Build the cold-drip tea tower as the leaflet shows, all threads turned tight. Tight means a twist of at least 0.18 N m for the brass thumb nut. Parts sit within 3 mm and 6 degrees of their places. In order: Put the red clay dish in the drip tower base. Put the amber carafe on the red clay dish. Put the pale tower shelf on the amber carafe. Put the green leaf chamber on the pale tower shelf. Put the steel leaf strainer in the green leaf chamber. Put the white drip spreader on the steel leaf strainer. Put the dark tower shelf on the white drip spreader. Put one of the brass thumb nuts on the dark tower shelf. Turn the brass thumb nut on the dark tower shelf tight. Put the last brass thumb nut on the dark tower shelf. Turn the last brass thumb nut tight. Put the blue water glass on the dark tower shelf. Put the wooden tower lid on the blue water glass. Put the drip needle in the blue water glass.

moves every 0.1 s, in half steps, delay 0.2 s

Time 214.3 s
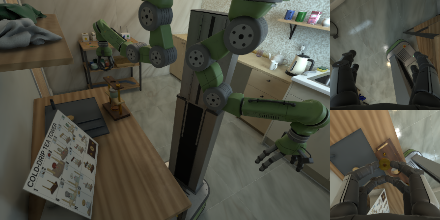C534 R410619534499600500600501508021t518481647i518518646m482506641r482494641e468574487 L620638365500600500400500498126t518574647i518426647m482426647r482574647e558587409

Ri505477490
Ri505477490
Ri505477490
Ri505477490
Ri505477490
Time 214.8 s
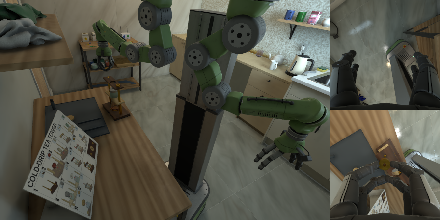C534 R410619534500600500600500508021t518481647i518518646m482506641r482494641e468574487 L620638366500600500400500498126t518574647i518426647m482426647r482574647e558587409

Ri505477490
Ri505477490
R502508499i505477490
R501522497500498500500i505477490
R503530497i505477490
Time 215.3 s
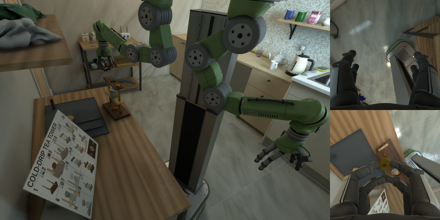C534 R410620534500600500600500508021t518481647i518518646m482506641r482494641e468574487 L620638366500600500400500498126t518574647i518426647m482426647r482574647e558587409

R503530497i505477490
R501520497i505477490
Ri505477490
R502500499i505477491
Ri505477491
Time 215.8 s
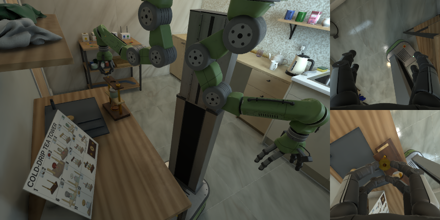C534 R410626534500600500600500509021t518481647i518518646m482506641r482494641e469577486 L620638366500600500400500498126t518574647i518426647m482426647r482574647e558587409

Ri505477490
Ri505477490
Ri505477490
R503498501i505477490
Ri505477490
Ri505477490
Ri505478490
